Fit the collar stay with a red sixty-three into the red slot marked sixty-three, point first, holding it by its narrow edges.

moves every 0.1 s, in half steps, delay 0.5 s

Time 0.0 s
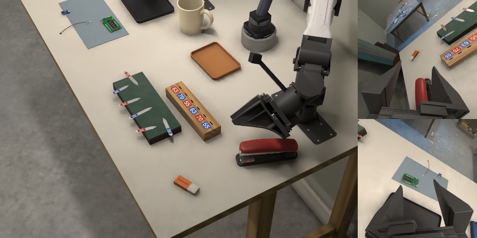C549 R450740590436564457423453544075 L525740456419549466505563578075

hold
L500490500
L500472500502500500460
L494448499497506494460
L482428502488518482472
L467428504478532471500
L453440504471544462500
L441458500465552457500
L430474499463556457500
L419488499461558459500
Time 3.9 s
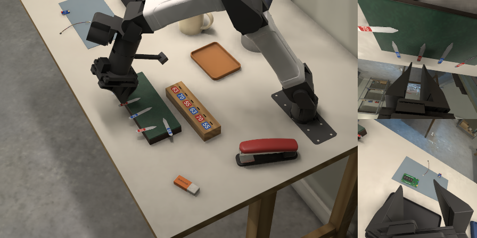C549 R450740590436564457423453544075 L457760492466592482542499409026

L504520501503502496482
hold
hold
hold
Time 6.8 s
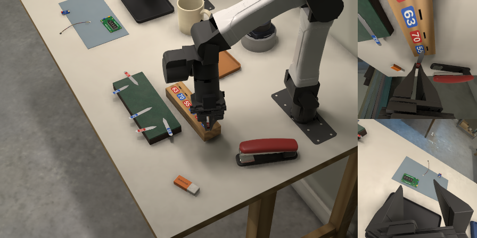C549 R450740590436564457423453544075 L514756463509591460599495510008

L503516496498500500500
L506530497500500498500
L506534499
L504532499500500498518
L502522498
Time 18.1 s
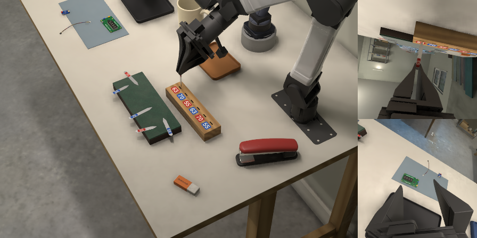C549 R450740590436564457423453544075 L493747503427549452553496415008

L499510492
L499510494
L499512496
L499512496498500500500
L499512496
hold
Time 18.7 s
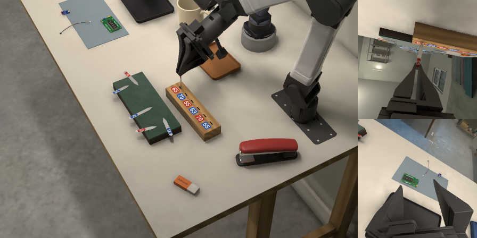C549 R450740590436564457423453544075 L493748502427548452553496415008

L499508496
hold
hold
L501514496
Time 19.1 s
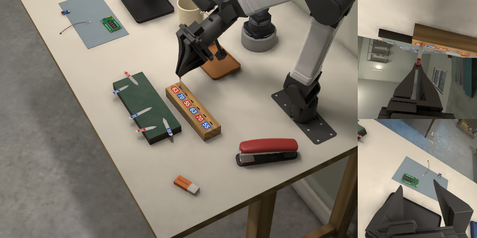C549 R450740590436564457423453544075 L493749502427548452553496415008

L500522498
L500526498498498500500
L502526498
L504532499
L504534501498500498500
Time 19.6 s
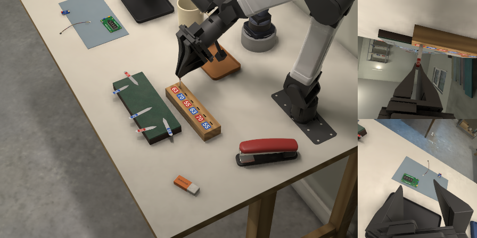C549 R450740590436564457423453544075 L493749502427548452553496415008

L504526501
hold
hold
hold
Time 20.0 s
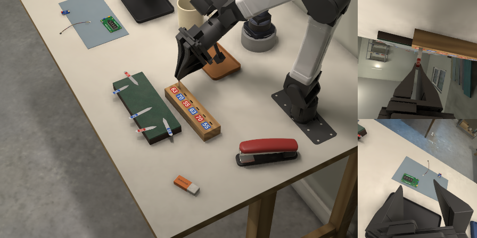C549 R450740590436564457423453544075 L492752503426547451554497416008

L506512501500500498533
hold
hold
hold
hold
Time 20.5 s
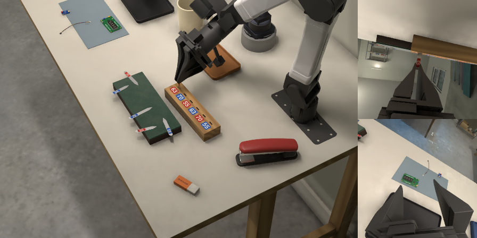C549 R450740590436564457423453544075 L492754503426547451554497416008

hold
L508502503
L511482510500500502500
L516464516501498504500
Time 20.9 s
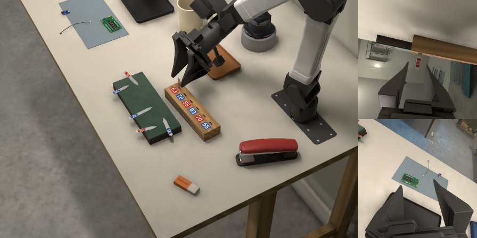C549 R450740590436564457423453544075 L492754503426547451554497416041

L519450523
L523444525503498506500
L529440524
L532436520
L532434518
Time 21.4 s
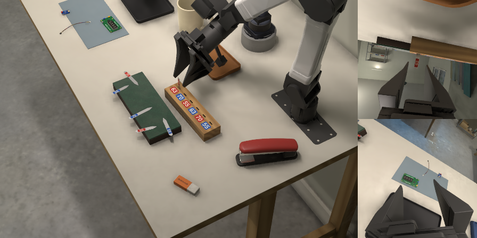C549 R450740590436564457423453544075 L495753504427547451554495416041

L526442514
L519454509
L512468504
L506478501
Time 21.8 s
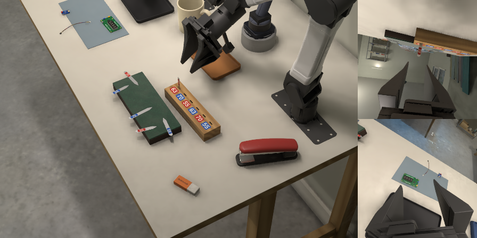C549 R450740590436564457423453544075 L500743508426546451554497416041

hold
hold
hold
hold
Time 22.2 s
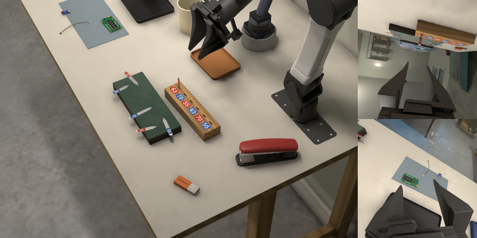C549 R450740590436564457423453544075 L505736510426546451554496416041

hold
hold
hold
hold
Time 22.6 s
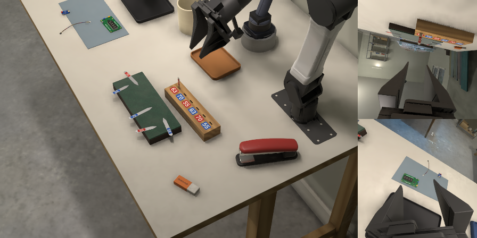C549 R450740590436564457423453544075 L505736510427547451554496416041

hold
hold
hold
hold
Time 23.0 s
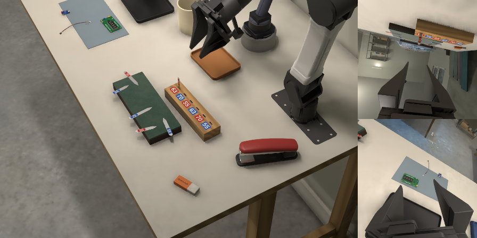C549 R450740590436564457423453544075 L505736510427547451554496416041

done
